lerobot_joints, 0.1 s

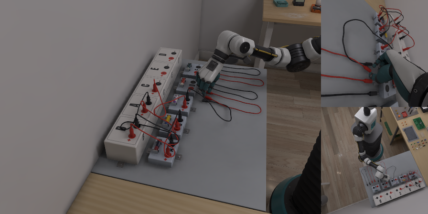R joints 26 30 93 41 -79 -28, 555 -381 853, 7 -12 -99, 88 48 0, 9, tips 15 29 125, 15 64 125, 6 44 74, -10 40 66, -21 39 60. Torso joints 314. Base. Camera 1049 501 1576, -24 -74 -63, -95 33 -2
{"j1.pos": 26.3, "j2.pos": 30.4, "j3.pos": 93.1, "j4.pos": 41.0, "j5.pos": -79.1, "j6.pos": -28.1, "grip.pos": 10, "thumb_x.pos": 15.5, "thumb_y.pos": 29.3, "thumb_z.pos": 124.7, "index_x.pos": 15.4, "index_y.pos": 63.9, "index_z.pos": 125.4, "middle_x.pos": 6.5, "middle_y.pos": 43.6, "middle_z.pos": 74.1, "ring_x.pos": -9.8, "ring_y.pos": 40.1, "ring_z.pos": 65.8, "little_x.pos": -21.3, "little_y.pos": 39.2, "little_z.pos": 59.5, "t1.pos": 314.2, "forward.pos": 0.0, "left.pos": 0.0, "turn_left.pos": 0.0}

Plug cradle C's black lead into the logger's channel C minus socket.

{"j1.pos": 26.0, "j2.pos": 29.9, "j3.pos": 92.0, "j4.pos": 40.6, "j5.pos": -77.8, "j6.pos": -29.0, "grip.pos": 10, "thumb_x.pos": 15.5, "thumb_y.pos": 29.1, "thumb_z.pos": 124.7, "index_x.pos": 15.2, "index_y.pos": 64.3, "index_z.pos": 125.5, "middle_x.pos": 6.0, "middle_y.pos": 43.5, "middle_z.pos": 74.8, "ring_x.pos": -9.8, "ring_y.pos": 40.0, "ring_z.pos": 65.9, "little_x.pos": -21.1, "little_y.pos": 39.2, "little_z.pos": 59.6, "t1.pos": 314.2, "forward.pos": 0.1, "left.pos": 0.0, "turn_left.pos": 0.0}
